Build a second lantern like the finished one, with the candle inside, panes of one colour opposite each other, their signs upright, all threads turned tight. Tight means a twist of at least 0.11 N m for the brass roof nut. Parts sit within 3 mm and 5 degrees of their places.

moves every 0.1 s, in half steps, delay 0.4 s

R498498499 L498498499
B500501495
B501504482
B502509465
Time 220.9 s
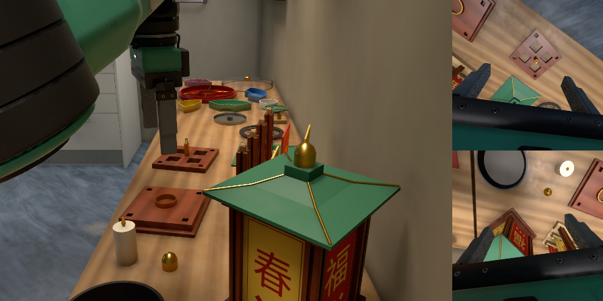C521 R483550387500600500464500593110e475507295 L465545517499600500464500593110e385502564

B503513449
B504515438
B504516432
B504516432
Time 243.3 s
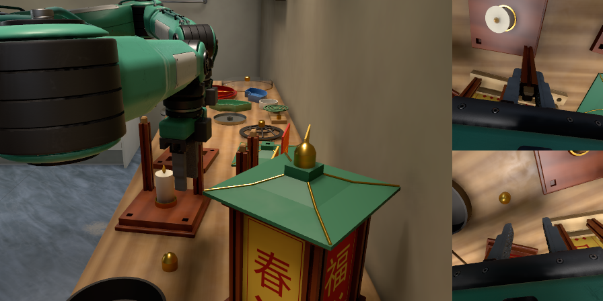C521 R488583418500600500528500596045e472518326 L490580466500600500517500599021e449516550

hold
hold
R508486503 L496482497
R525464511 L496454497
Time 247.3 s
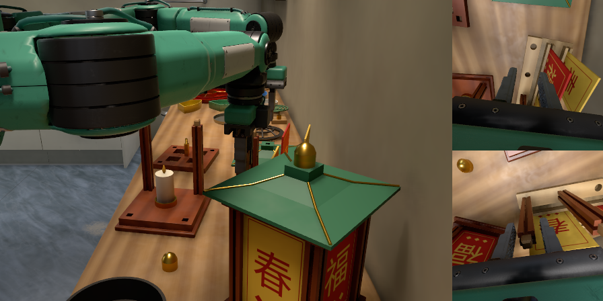C521 R515582429500600500527500596021e476519344 L528576493500600500596500472034e451519548

hold
hold
hold
R496472497
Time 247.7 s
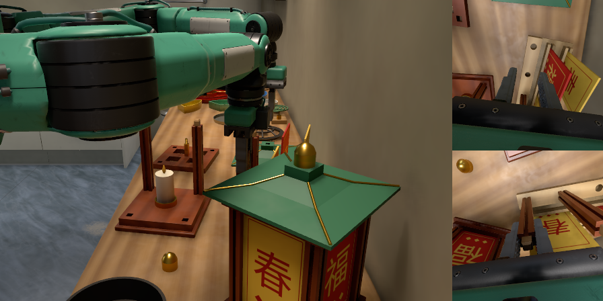C521 R515582429500600500528500596021e476519344 L528576493500600500596500472034e451519548

R492446499
R473434503500498498500
R444448508
R416462515500496500500
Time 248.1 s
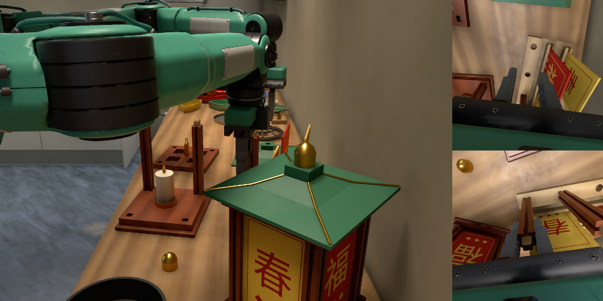C521 R515580429499600500528500596021e476519344 L528576493500600500596500472034e451519548

R397476520500494500500
R386488522500494500500e498484502
R382494521500494502500
R382494521500494502500
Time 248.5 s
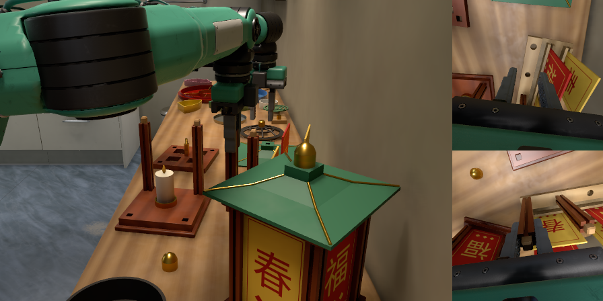C521 R505570431501600500526499597021e475512342 L528576493500600500596500472034e451519548

R382496521500494502500
R382496521500494500500
R389498520500494500500
R405508517500494502500
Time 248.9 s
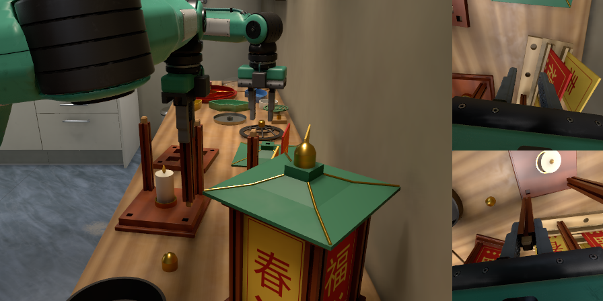C521 R482568436500600500522500598021e475509343 L528576493500600500596500472034e451519548

R429518511500496502500
R460526507
R484528501
R496518499
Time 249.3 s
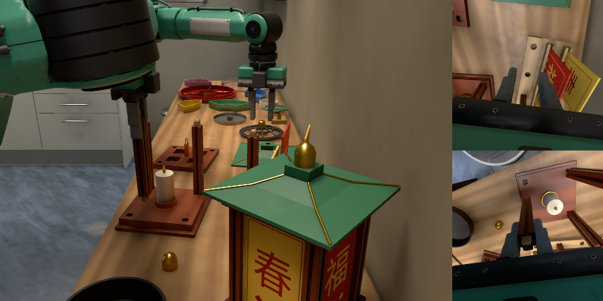C521 R459568441501600500518500598021e475508349 L528576493500600500596500472034e451519548

hold
R498498498
hold
hold
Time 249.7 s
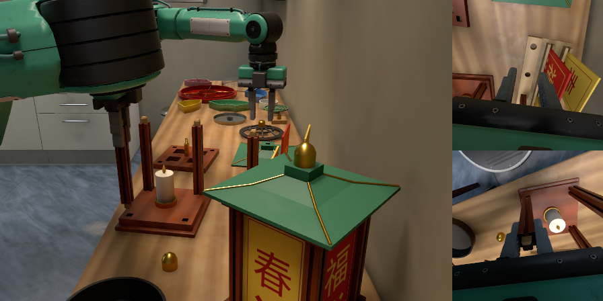C521 R454573442500600500517500599021e476511351 L528576493500600500596500472034e451519548

hold
R498508500
R500518502e501506504
R500520502
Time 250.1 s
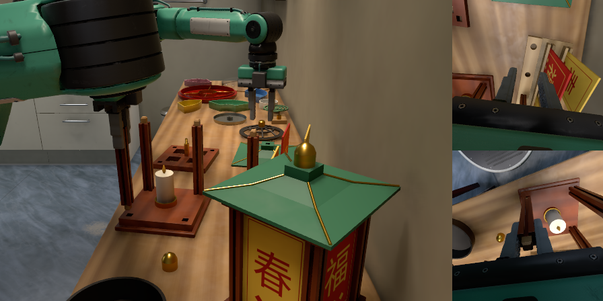C521 R454573442500600500517500599021e476511351 L528576493500600500596500472034e451519548

R500516500
R498514498
R496514497
R496514499
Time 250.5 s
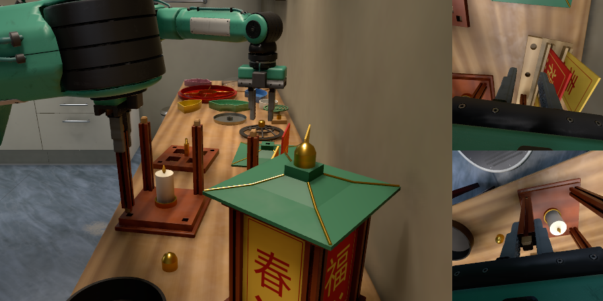C521 R454576442500600500517500599021e476511352 L528576493500600500596500472034e451519548

R498512500
R498506498
hold
hold
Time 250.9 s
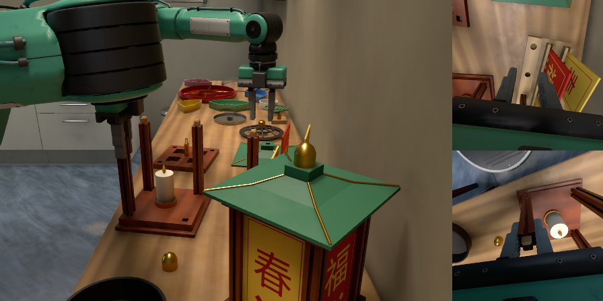C521 R454579442500600500517500599021e476513352 L528576493500600500596500472034e451519548

hold
R498500500500500500519
hold
R498500498
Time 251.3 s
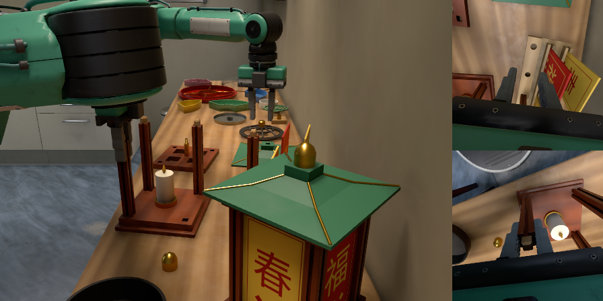C521 R454580442500600500517500599021e476514352 L528576493500600500596500472034e451519548

hold
R498484498
R500458498
R520442493500500500505
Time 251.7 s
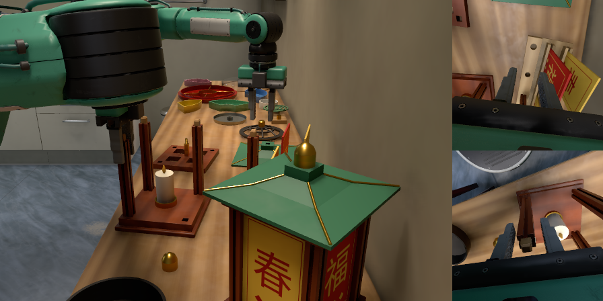C521 R454581442500600500517500599040e476514352 L528576493500600500596500472034e451519548

R546444482500502500500
R572452474500504500500
R591458468500504500500
R599464471500504500500
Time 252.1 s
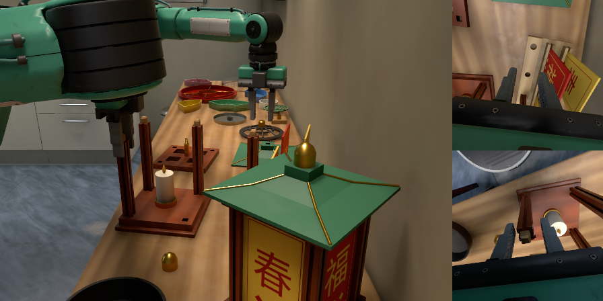C521 R456574442500600500517500599044e476511351 L528576493500600500596500472034e451519548

R604468474500506498500
R606476487500506498500e499496496
R608484501e501496514
R606492521500504500500
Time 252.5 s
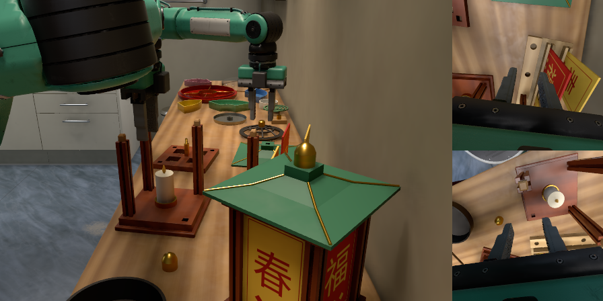C521 R474565436499600500520500598045e475508343 L528576493500600500596500472034e451519548

R601494539500506498500
R594492552500506498500
R589490559500504498500
R577496557500504498500
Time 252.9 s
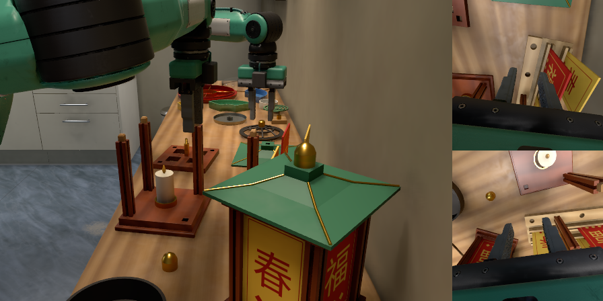C521 R497562436499600500523500597045e475507345 L528576493500600500596500472034e451519548

R558510547500504498500
R537520529
R516526513
R504522503
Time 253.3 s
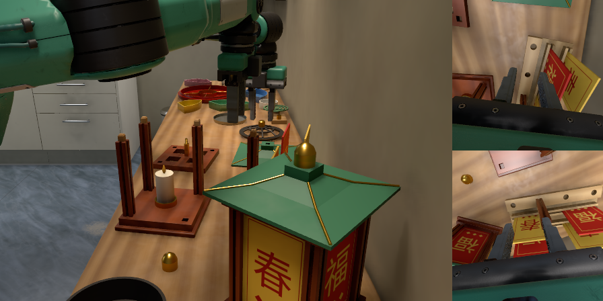C521 R516561447499600500527501596045e476508363 L528576493500600500596500472034e451519548

hold
R496502499
hold
hold
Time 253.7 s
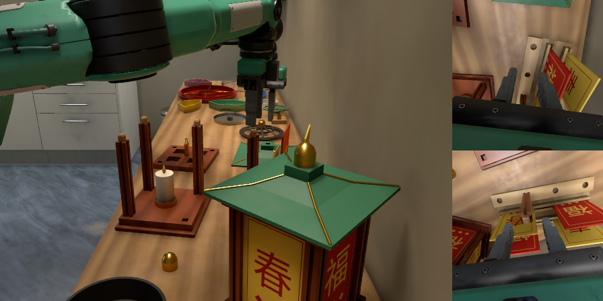C521 R521565451500600500528500596045e476511369 L528576493500600500596500472034e451519548

hold
hold
R496498497
hold
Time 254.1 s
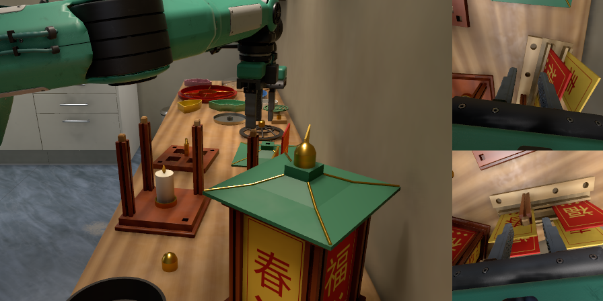C521 R521566452500600500528500596045e476512369 L528576493500600500596500472034e451519548

R496498497
hold
hold
R499522494
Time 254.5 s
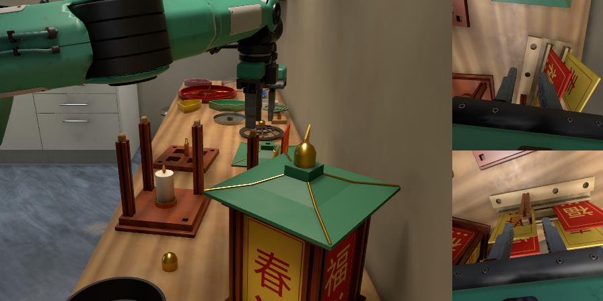C521 R521566452500600500528500596045e476512369 L528576493500600500596500472034e451519548

R500546490
R500564490
R501562494
R498550498
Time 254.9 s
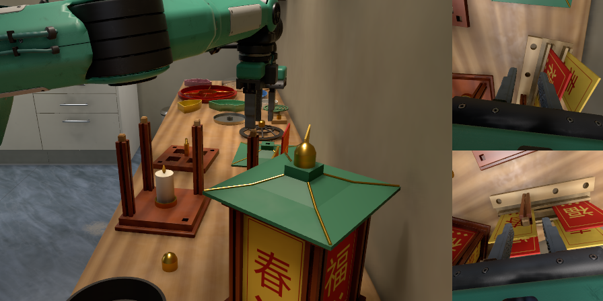C521 R521567451500600500528500596045e476512369 L528576493500600500596500472034e451519548

R498532500500500500469
R496514499
R498504498
hold
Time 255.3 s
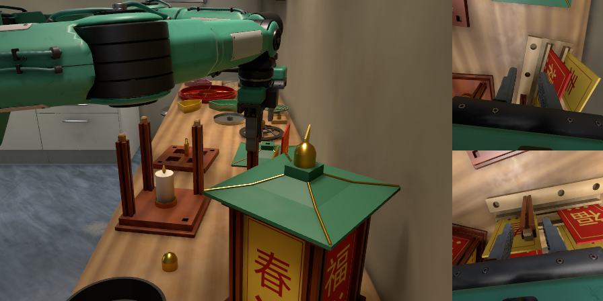C521 R521580450500600500527500596045e476519368 L528576493500600500596500472034e451519548

hold
R498500498502502498492
hold
R498500498500500500500
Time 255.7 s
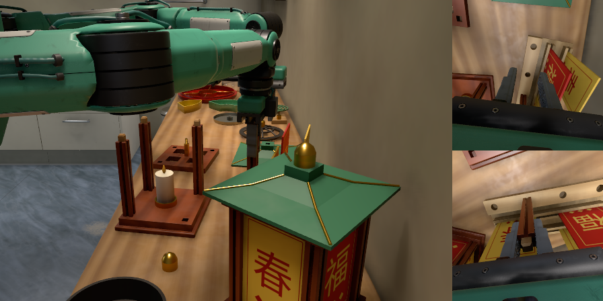C521 R521582450500600500527500596021e476520368 L528576493500600500596500472034e451519548

hold
hold
hold
R496472497
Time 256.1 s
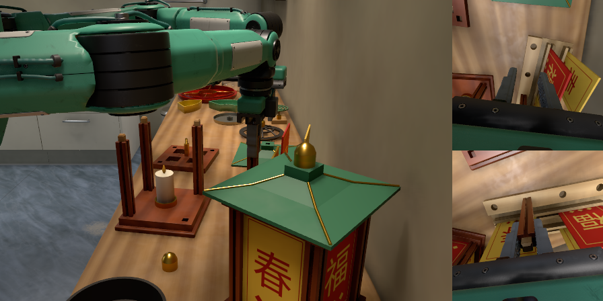C521 R521582450500600500528500596021e477520368 L528576493500600500596500472034e451519548

R491444496
R468436488500498498500
R440452475500494498500
R413468464500492500500
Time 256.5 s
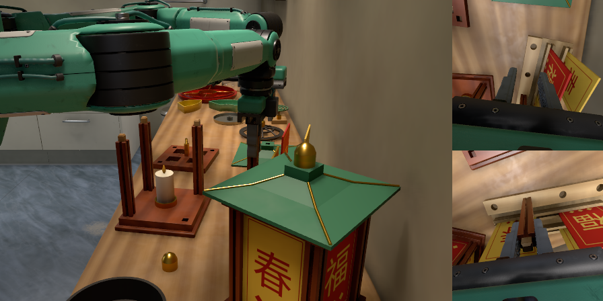C521 R521581450500600500528500596021e476520368 L528576493500600500596500472034e451519548

R398478459500490502500
R390486458500490502500
R392490458500490502500e494484442
R407500463500492502500e494492452
